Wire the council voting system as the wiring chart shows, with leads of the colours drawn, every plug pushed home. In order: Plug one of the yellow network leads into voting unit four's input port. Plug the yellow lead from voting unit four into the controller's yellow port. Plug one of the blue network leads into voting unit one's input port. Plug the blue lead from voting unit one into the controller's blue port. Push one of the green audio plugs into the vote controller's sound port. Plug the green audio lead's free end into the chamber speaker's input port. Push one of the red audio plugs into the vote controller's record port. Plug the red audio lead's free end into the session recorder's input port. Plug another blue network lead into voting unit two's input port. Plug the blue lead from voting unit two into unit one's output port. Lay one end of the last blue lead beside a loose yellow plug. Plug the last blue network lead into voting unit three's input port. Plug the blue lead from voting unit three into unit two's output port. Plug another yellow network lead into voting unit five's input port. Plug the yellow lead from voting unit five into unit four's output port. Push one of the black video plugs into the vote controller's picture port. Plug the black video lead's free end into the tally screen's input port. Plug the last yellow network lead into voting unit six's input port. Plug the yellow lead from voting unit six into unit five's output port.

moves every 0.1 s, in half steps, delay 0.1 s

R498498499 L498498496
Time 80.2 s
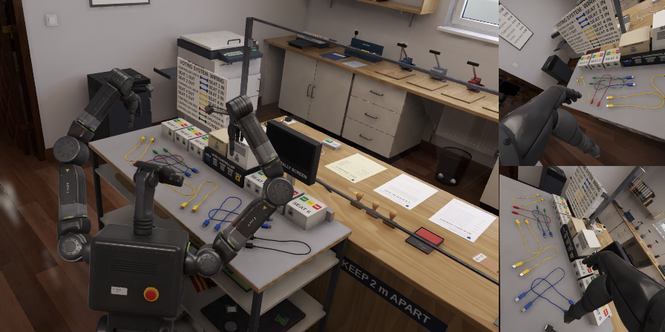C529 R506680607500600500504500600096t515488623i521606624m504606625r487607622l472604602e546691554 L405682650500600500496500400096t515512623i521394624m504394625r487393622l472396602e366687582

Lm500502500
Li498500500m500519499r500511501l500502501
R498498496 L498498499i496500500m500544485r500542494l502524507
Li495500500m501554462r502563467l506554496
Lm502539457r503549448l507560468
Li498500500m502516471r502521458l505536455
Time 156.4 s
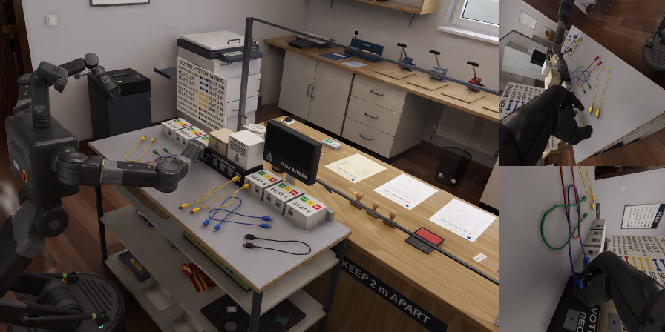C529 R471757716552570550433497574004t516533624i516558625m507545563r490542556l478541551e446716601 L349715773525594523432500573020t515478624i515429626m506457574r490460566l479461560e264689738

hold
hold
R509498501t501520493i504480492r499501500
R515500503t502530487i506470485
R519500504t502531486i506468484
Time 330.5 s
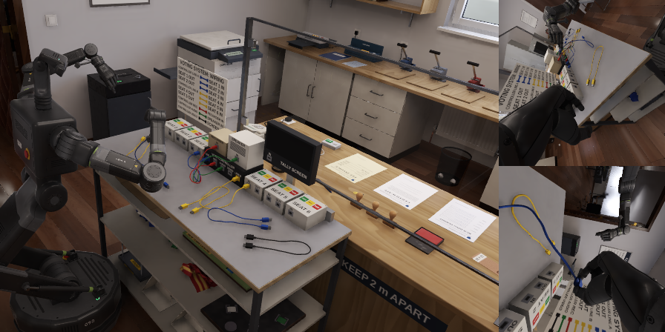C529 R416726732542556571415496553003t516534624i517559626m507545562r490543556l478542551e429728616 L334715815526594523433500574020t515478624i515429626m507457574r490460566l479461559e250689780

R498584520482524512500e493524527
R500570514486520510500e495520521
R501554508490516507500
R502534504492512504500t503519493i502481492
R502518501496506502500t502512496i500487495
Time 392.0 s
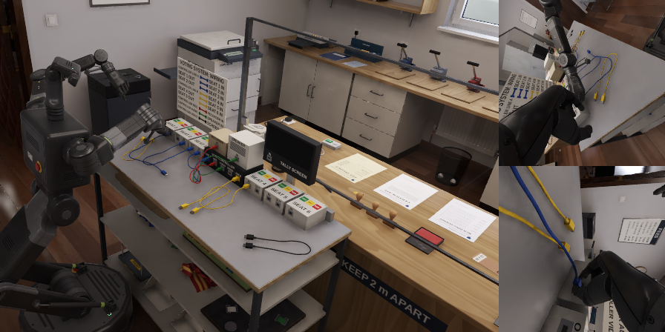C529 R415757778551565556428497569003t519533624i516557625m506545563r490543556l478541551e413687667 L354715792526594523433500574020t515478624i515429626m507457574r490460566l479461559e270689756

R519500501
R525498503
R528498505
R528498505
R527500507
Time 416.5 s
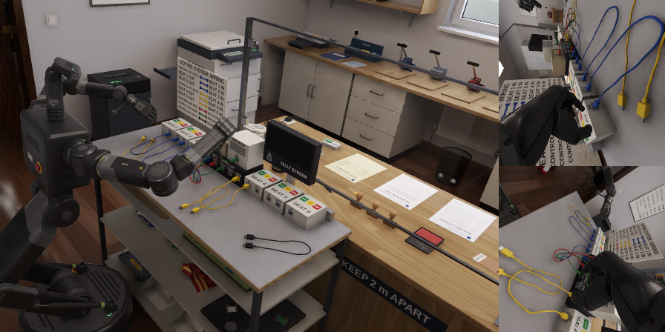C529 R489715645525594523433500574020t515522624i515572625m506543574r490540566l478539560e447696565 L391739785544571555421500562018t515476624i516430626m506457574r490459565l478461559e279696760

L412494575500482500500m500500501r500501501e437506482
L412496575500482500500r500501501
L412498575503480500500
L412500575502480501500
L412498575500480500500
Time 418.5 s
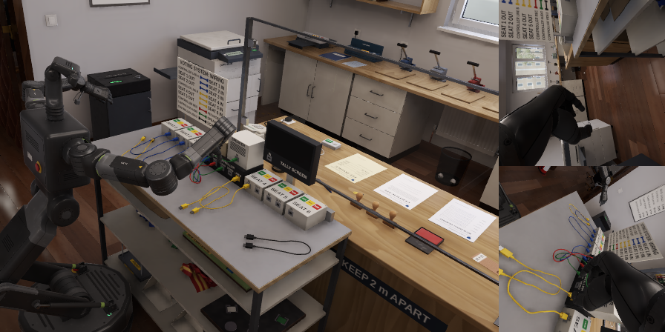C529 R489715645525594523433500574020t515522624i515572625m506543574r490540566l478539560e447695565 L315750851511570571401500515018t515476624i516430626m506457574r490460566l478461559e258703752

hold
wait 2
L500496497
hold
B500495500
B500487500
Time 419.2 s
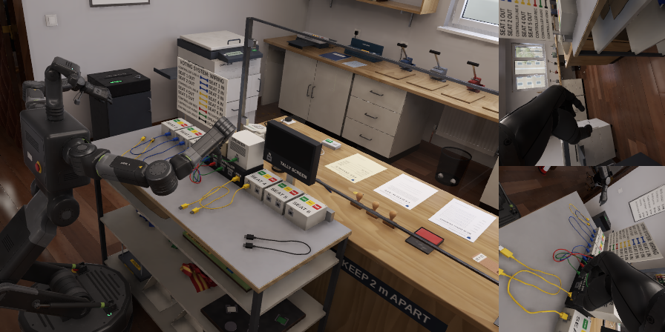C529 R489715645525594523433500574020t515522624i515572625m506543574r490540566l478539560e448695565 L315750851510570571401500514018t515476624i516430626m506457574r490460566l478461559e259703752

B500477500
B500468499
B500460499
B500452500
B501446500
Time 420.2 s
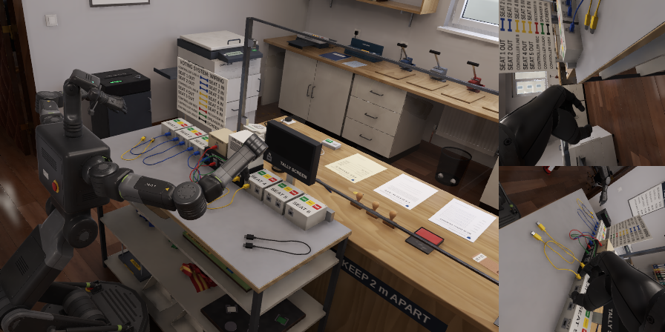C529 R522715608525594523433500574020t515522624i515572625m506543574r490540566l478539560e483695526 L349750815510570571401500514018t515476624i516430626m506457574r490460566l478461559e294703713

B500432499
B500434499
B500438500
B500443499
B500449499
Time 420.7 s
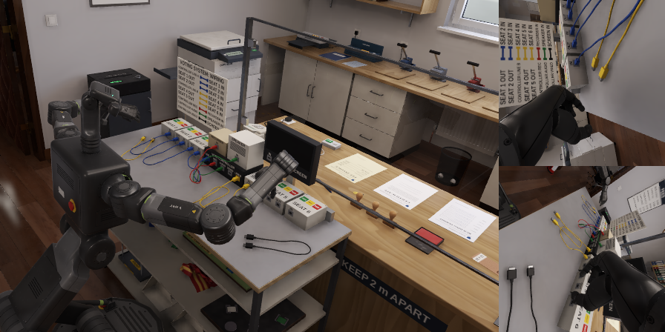C529 R547715579525594523433500575020t515522624i515572625m506543574r490540566l478539560e505695501 L375750787510570571401500515018t515476624i516430626m506457574r490460566l478461559e317703689

B500457499
B501466500
B501474500
B500483500
hold
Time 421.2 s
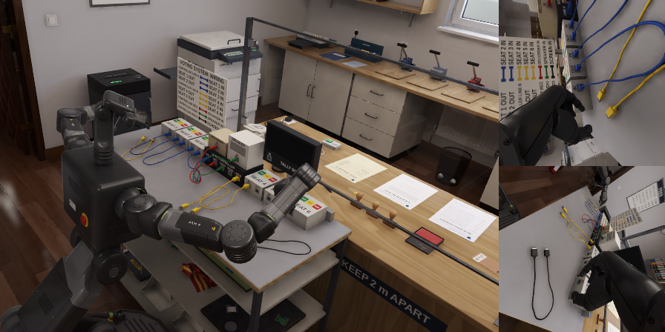C529 R559715567525594523434500575020t515522624i515572625m506543574r490540566l478539560e517695488 L387750775510570571401500515018t515476624i516430626m506457574r490460566l478461559e329703676

hold
hold
hold
hold
hold
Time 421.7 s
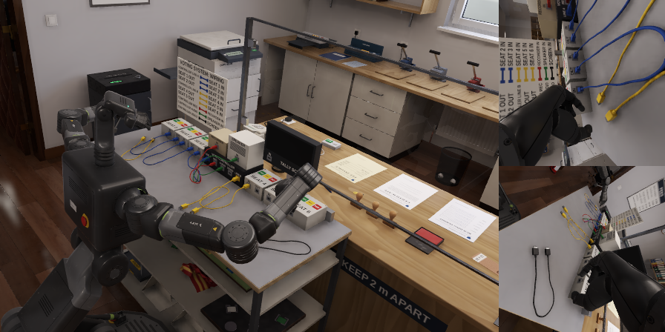C529 R558715567526594523434500575020t515522624i515572625m506543574r490540566l478539560e517695488 L386750775511570571401500515018t515476624i516430626m506457574r490460566l478461559e329703676

L496510495502502501500
L490528497503504500500
L484544498503508500500
L484550498503508500500
L490548497503506500500
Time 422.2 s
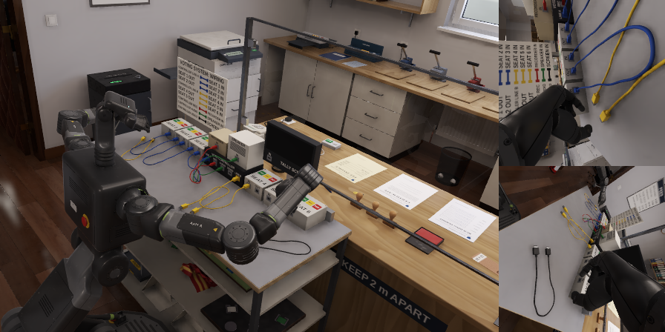C529 R559715567526594523434500575020t515522624i515572625m506543574r490540566l478539560e517695488 L385756774513569571402500519018t515476624i516430626m506457574r490460566l478461559e329706676

L494542498503504500500
L497528498
L497518498e501518498
L500508497e500516500
Le500508500
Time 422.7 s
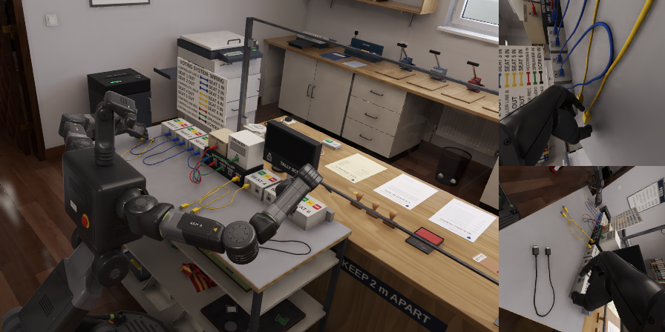C529 R559715567526594523434500575020t515522624i515572625m506543574r490540566l478539560e517695488 L384765774515568572402500521018t515476624i516430626m506457574r490460566l478461559e331710676

hold
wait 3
L502498497
hold
hold
Li499500499
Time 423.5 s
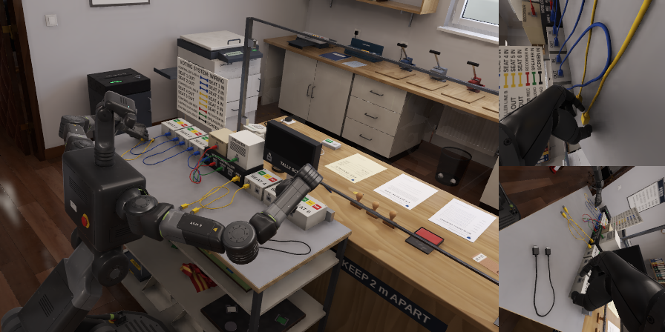C529 R559715567526594523434500575020t515522624i515572625m506543574r490540566l478539560e517695488 L384765774515568572402500521018t515476624i515431625m506457574r490460566l478461559e330710676

hold
Lt500499500
L501496498t500495500i500504500
Li500503500
Lt500496500i500504500
L500498497t500496500i500504500
hold
Lt499496500i500504500
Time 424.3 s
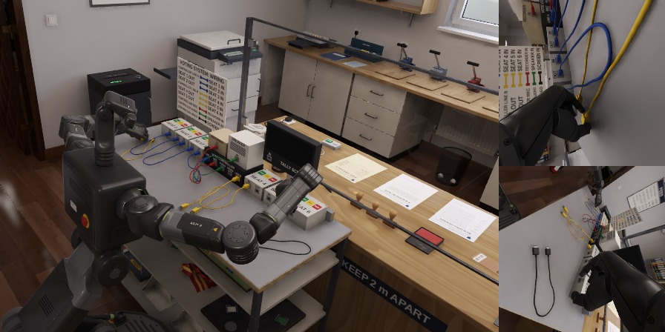C529 R559715567526594523434500575020t515522624i515572625m506543574r490540566l478539560e517695488 L384765774515568572402500521008t515470624i515436625m506457574r490460566l478461559e330710676

Lt500496500i501504500
Lt500496500i501504500
Lt500499500i500501500
Lt501492497i501508497m500500499r500500499l501500499
Lt502483494i503516494m500500497r500500497l501500497
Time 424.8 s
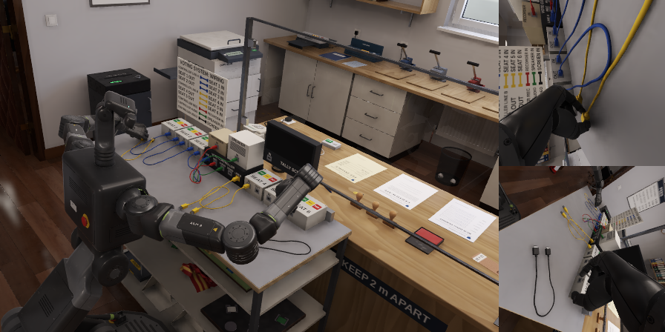C529 R559715567526594523434500575020t515522624i515572625m506543574r490540566l478539560e517695488 L384765774515568572402500521004t515467624i516439625m506456574r490460566l479461559e330710676

Lt502478491i503521491
Lt502479492i503520492m500500497r500500497l500500497
Lm500500497r500500497
Lm500500497r500500497l500500498
Lm500500497r500500497l501499498
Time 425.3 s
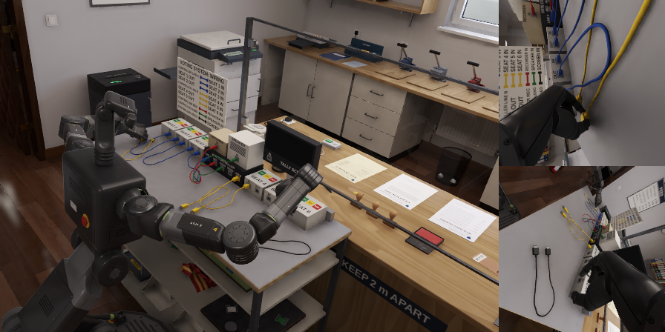C529 R559715567526594523434500575020t515522624i515572625m506543574r490540566l478539560e517695488 L384765774515568572402500521002t515465624i516440625m507456569r491460561l479461555e330710676

L500492497
L501486496m500500497r500499497l500499498
L499476494
L497464493m500500497l500499498
L497456490m500500497r499499499
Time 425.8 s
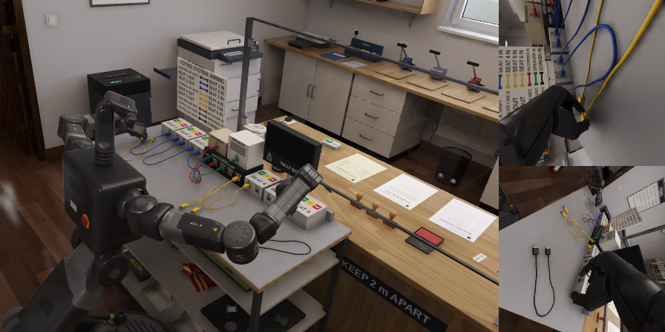C529 R559715567526594523434500575020t515522624i515572625m506543574r490540566l478539560e517695488 L384760773515568572402500521002t515465624i516440625m507456565r491459557l479459552e328708675

L499458492
L497464493
L499474494m500499499r500499499l500500499
L501486496
hold
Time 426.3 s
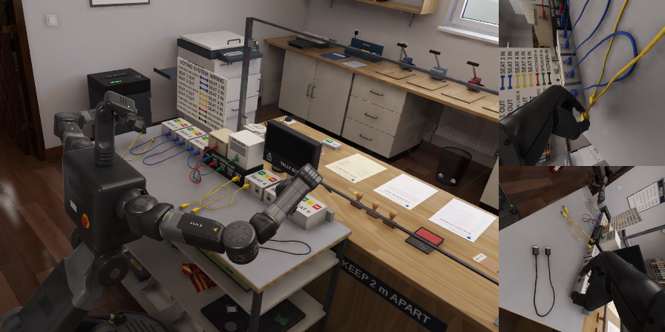C529 R559715567526594523434500575020t515522624i515572625m506543574r490540566l478539560e517695488 L384754772515568572402500521003t515465624i516440625m507455562r490458556l478458550e326706674

hold
hold
L488496486501500498500
L473494473504498498500
L456490459506494495500
L447486447507494493500
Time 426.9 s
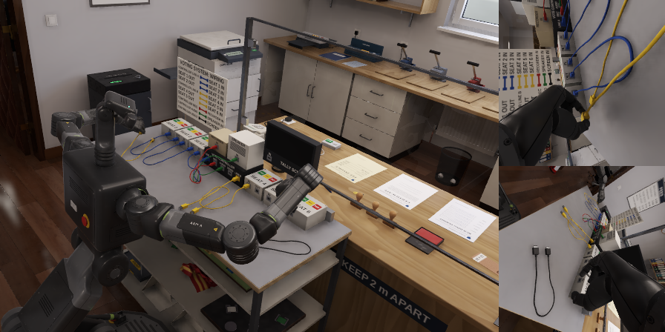C529 R559715567525594523434500575020t515522624i515572625m506543574r490540566l478539560e517695488 L380754768515566573402500520003t515465624i516440625m507455562r490458556l478459550e319704669

L435480436510494493500
L428474429513496492500e421472421
L432466420516500494500e420494409
L443458415519506494500e424520399
L455452411521510495500e434536396
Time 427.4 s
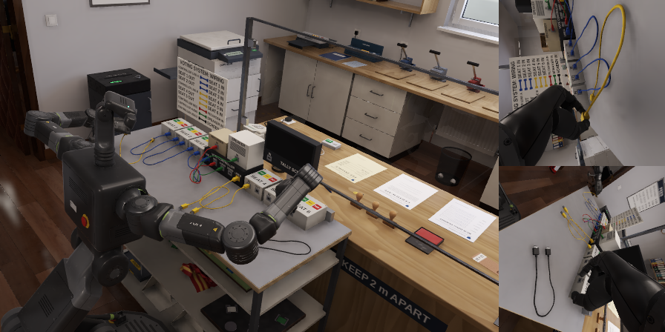C529 R559715567525594523434500575020t515522624i515572625m506543574r490540566l478539560e517696488 L363746749517555582402505518002t515465624i516440625m507455562r490458556l478459550e299700648

L467446412521512495500e446546397
L484434420522514493500e462558409
L495424428525514493500
L507416436525516493500
L514410443523516492500
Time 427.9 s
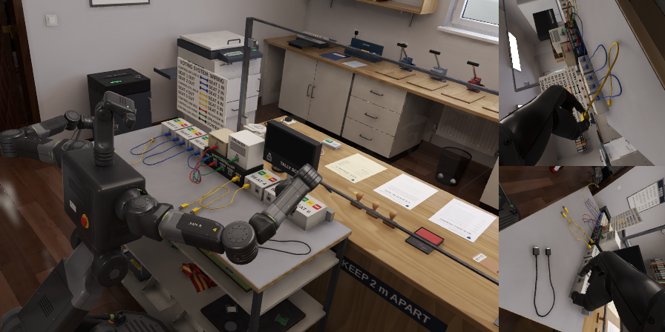C529 R558715566526594523434500575020t515522624i515572625m506543574r490540566l478539560e517696488 L358731731528538588404505528002t515465624i516440625m507455562r490458556l478459550e289712626

L520408448523516492500
L522408452520514492500e501532478
L525406454520514492500
L527406455521514491500
L530408458521516491500
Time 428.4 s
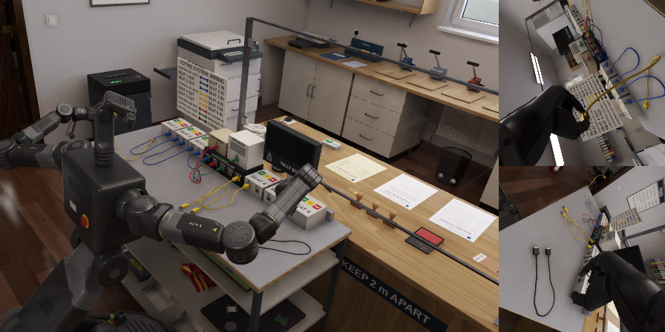C529 R558715566526594523434500575020t515522624i515572625m506543574r490540566l478539560e517695488 L364707718541518589409505541002t515465624i516440625m507455562r490458556l478459550e289718620

L535406461519516491500
L538404464516516492500
L537406465514516490500e505490528
L536408467514518490500
L539406466514518490500
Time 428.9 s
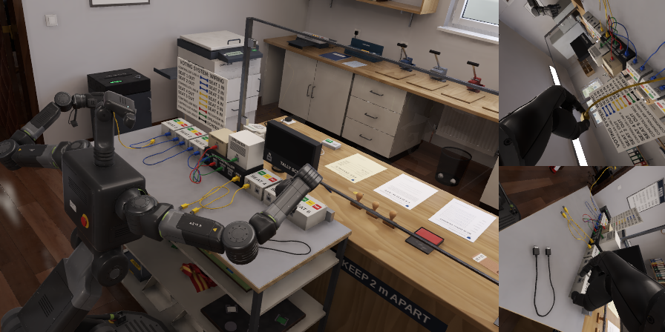C529 R558715566526594523434500575020t515522624i515572625m506543574r490540566l478539560e517695488 L373682707554501584416505554002t515465624i516440625m507455562r490458556l478459550e290717626

L539404466514516490500
L540406465514516490500t503480493i503521492r500499500
L542410466513518492500
L546410464511520491500
L547410462510522490500
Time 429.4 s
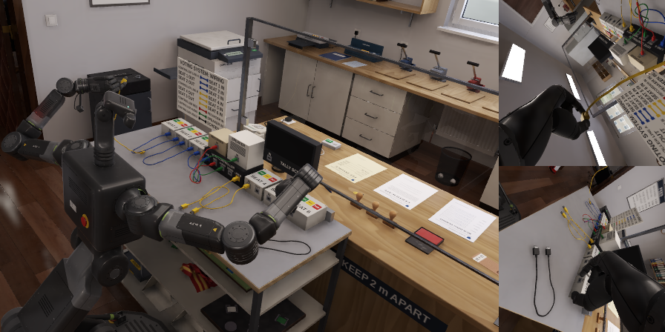C529 R558715566526594523434500575020t515522624i515572625m506543574r490540566l478539560e517695488 L383658698566488574425504567003t515465624i515440625m507455562r490457556l478459550e295713640

L547410462509526491500
L548410463507528493500
L551414463506528492500
L556418459506530492500
L559428456506530492500
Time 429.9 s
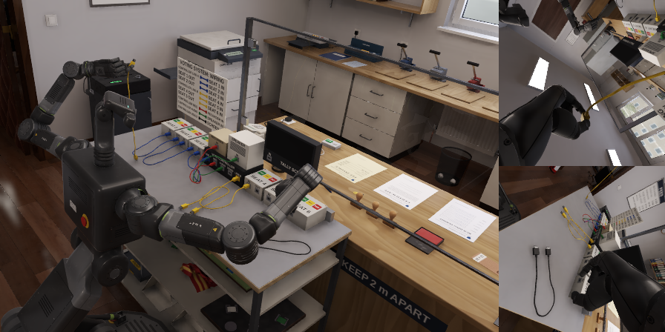C529 R559715566526594523434500575020t515522624i515572625m506543574r490540566l478539560e517695488 L396636687580479556443504582003t515465624i516440625m507455562r490457556l478459550e306704658

L562442451505534493500
L563458449503536492500
L566470446502538494500
L566478446502536494500
L560488447502534497500e552482537
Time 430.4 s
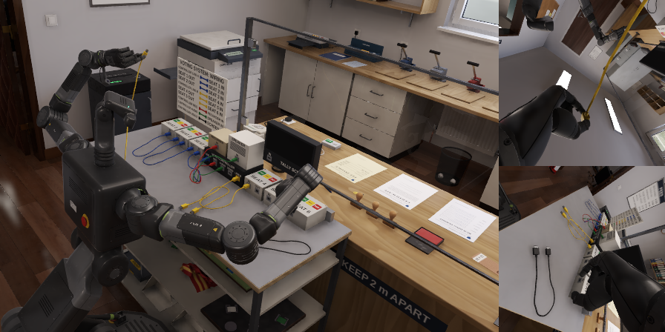C529 R559715566526594523434500575020t515522624i515572625m506543574r490540566l478539560e517695488 L413623673592473529471504596003t516465624i516440625m507455562r490457556l478459550e319695669

L556498449501530498500
L558510450501528498500
L563524447501530498500
L571538442500530500500e584534540
L575544440500528503500e593540539
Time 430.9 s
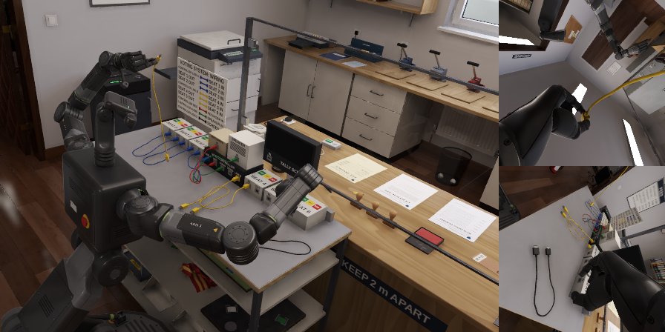C529 R559715566526594523434500575020t515522624i515572625m506543574r490540566l478539560e517695488 L428626659596471503498503600003t516465624i516440625m507455562r490457556l478459550e336698679

L575548443501524506500e593538532
L574552447500518510500e593540525
L575556450500514510500e598544518
L575558453502512511500e598546511
L576558456502508514500e585536504
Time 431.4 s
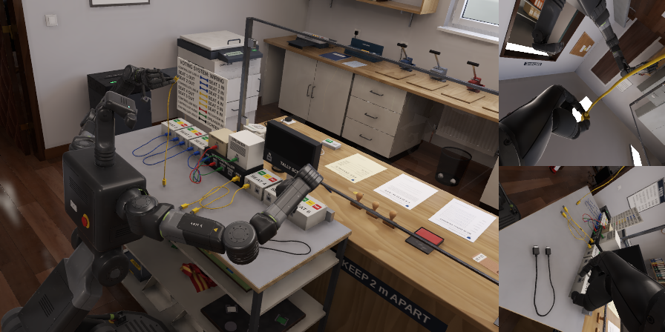C529 R559715567525594523434500575020t515522624i515572625m506543574r490540566l478539560e517696488 L448640644596477486515504599003t516465624i516440625m507455562r490457556l478459550e360709685

L573558456501500516500
L573560456502496518500
L572558458503494517500
L573560459503494517500
L576566463502494518500e534488500
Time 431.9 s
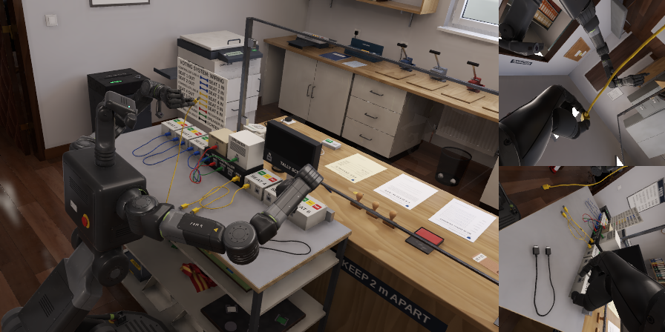C529 R559715566525594523434500575020t515522624i515572625m506543574r490540566l478539560e517695488 L468656633599492486514504599003t516465624i516440625m507455562r490457556l478459550e374710685

L572566465502492518500e533480499
L570570467500486520500e531472498
L568570467499482522500e526460499
L567570469498478523500e527448497
L565574470498476523500e535442493
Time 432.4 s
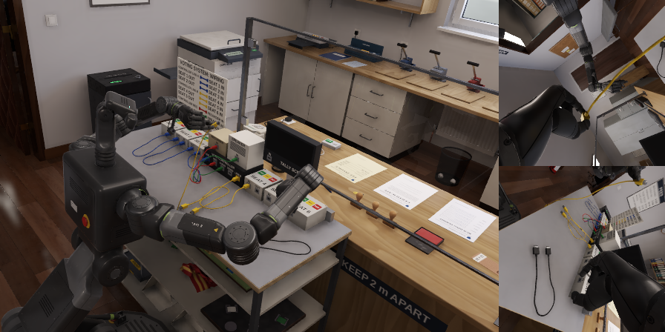C529 R559715566525594523434500575020t515522624i515572625m506543574r490540566l478539560e517695488 L488674625600509497503506600003t516465624i516440625m507455562r490457556l478459550e382702684

L565574470497476522500
L565578475497476522500
L565580478497476522500
L560584481498474523500
L555588488497474525500
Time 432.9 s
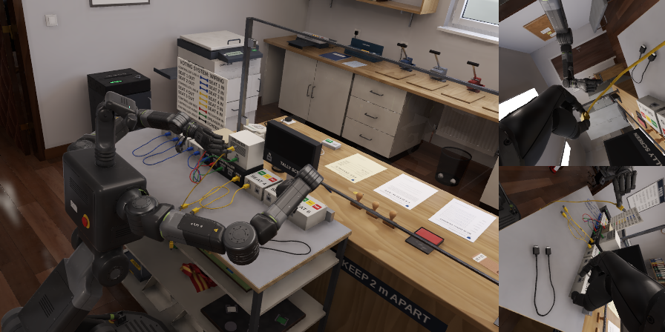C529 R559715566525594523434500575020t515522624i515572625m506543574r490540566l478539560e517695488 L506698617593531518479506598003t516465624i516440625m507455562r490457556l478459550e397697680

L551588494495472524500
L548590498492470521500
L543592499489470522500
L540594502488470523500
L538596505489470522500
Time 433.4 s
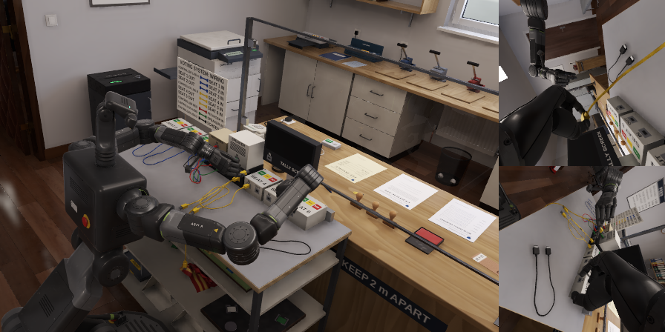C529 R559715566525594523434500575020t515522624i515572625m506543574r490540566l478539560e517695488 L519722617578551536455506589003t516465624i516440625m507455562r490457556l478459550e413710672

L534592504489472519500
L527580504490476517500e531528470
L518564506492482514500e525514476
L513548507495486511500e518512481
L505532506495490507500e512514487
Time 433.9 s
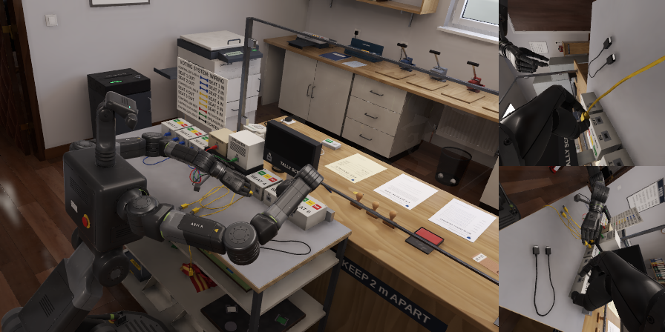C529 R559715566525594523434500575020t515522624i515572625m506543574r490540566l478539560e517695488 L525741618563564545439505579003t516465624i516440625m507455562r490457556l478459550e420717664

L502516504
L499504502t501480492i504521491
L497498500500500500500
hold
L497496500
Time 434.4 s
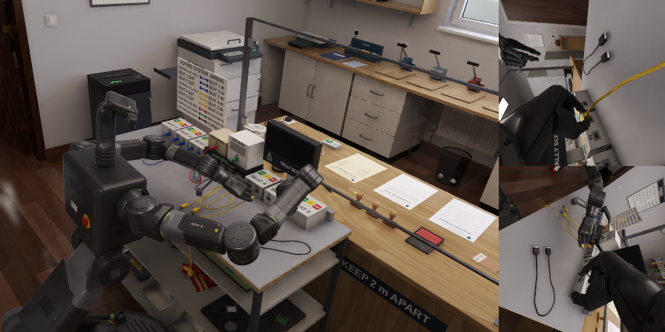C529 R559715566525594523434500575020t515522624i515572625m506543574r490540566l478539560e517695488 L526745619560566546436504577002t515465624i517440625m507455562r490457556l478459550e420719664

hold
hold
Lt504481493
L494498501
hold
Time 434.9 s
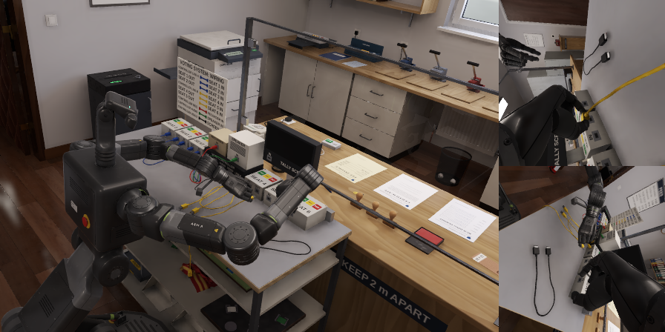C529 R559715566525594523434500575020t515522624i515572625m506543574r490540566l478539560e517695488 L526745619560566546436504577002t514465624i517440625m507455562r490457556l478459550e420719664

hold
hold
L491484496502502497500
L484468491505506493500t505480493
L477450488508510489500
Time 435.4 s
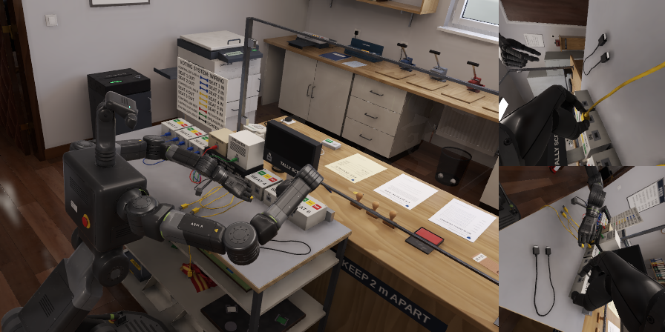C529 R559715566525594523434500575020t515522624i515572625m506543574r490540566l478539560e517695488 L524742618562564546438505578002t515465624i517440625m507455562r490457556l478459550e420718665

L470440483509512484500
L462426480511514481500
L456418476512516479500
L453412476513518478500
L450414477513518478500
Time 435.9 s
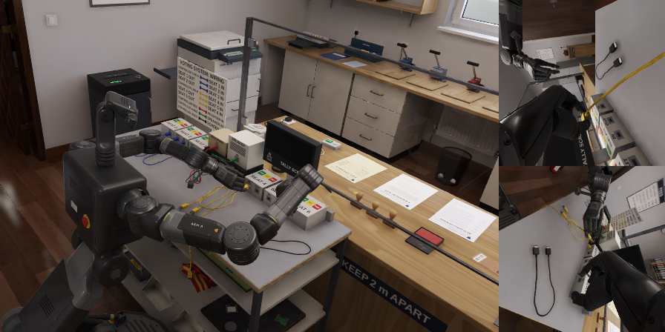C529 R559715566525594523434500575020t515522624i515572625m506543574r490540566l478539560e517695488 L517725613575550543448506585003t516466624i517441625m507455562r490457556l478459550e414712670

L449412478513518478500
L446416479513518478500
L445416478511518478500e472462519
L445416478509516477500e472464519
L442420478506516477500e472470515
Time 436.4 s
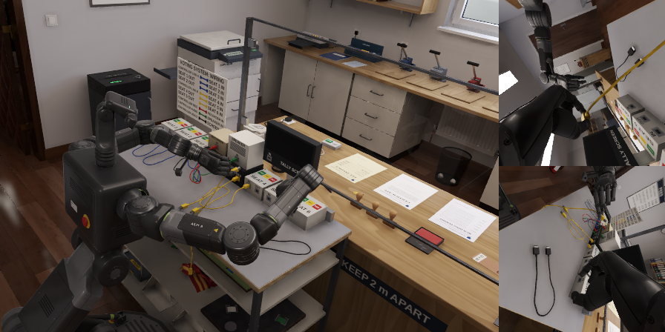C529 R559715566525594523434500575020t515522624i515572625m506543574r490540566l478539560e517695488 L504703607589529534463505593003t516466624i517441625m507455562r490457556l478459550e407703675

L439422479506516477500e470476515
L435422481506514477500e468474514
L434422482506514477500e464474516
L434422485506516477500e461472514
L435424488506516477500e454470516
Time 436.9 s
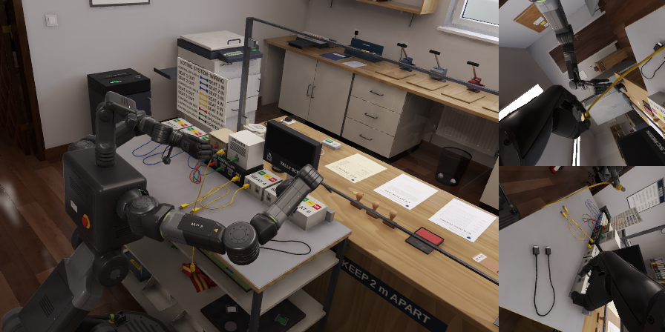C529 R559715566525594523434500575020t515522624i515572625m506543574r490540566l478539560e517695488 L489683602597509523476506597003t516466624i517441625m507455562r490457556l478459550e398697680

L434422492506516477500e448466514
L436422496506516477500e443468514
L436416501503516478500e439466510
L436418503501514481500e431462510
Re502500501 L437420509502514484500e422458506
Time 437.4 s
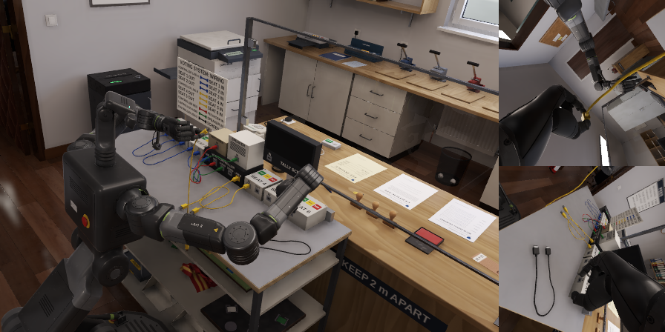C529 R559715566525594523434500575020t515522624i515572625m506543574r490540566l478539560e517695488 L472660600599488508492504600003t516466624i517441625m507455562r490457556l478459550e382688683

L438420515500514486500e414456500
L447430519499514487500
L457442519501512488500
L464450519501510491500
L473456517500506493500e403424460
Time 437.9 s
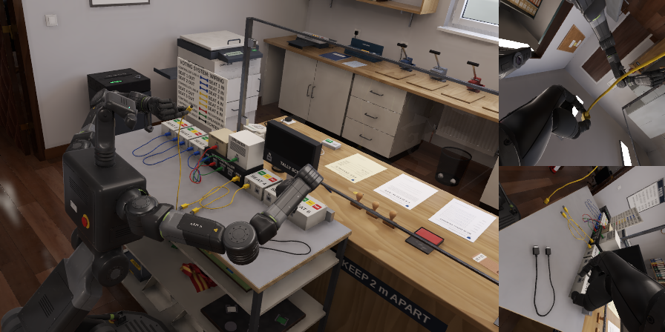C529 R559715567525594523434500575020t515522624i515572625m506543574r490540566l478539560e517695488 L460644604597478497504503600003t517466624i517441625m507455562r490457556l478459550e360676681

L480464518499504494500e413422453
L484472516500504497500e435440456
L484476516501504498500e453462466
L486476517500504497500e466476476
L487476518e474484481
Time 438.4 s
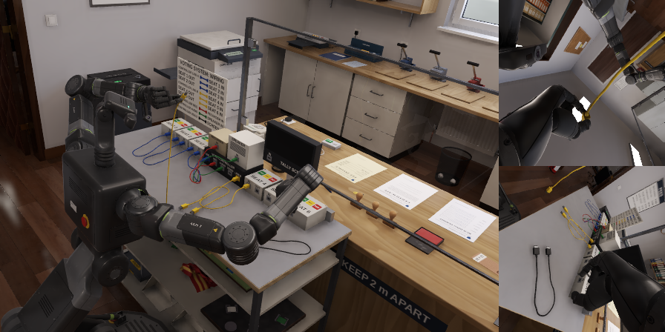C529 R559715566525594523434500575020t515522624i515572625m506543574r490540566l478539560e517695488 L456636608596474493508504600003t517466624i517441625m507455562r490457556l478459550e344663671

L486470520500504497500e479488485
L479452536500506497500e476494485
L472438556500508497500e476504493
L470450577500510497500e479522505
L474470592500510497500e490538517
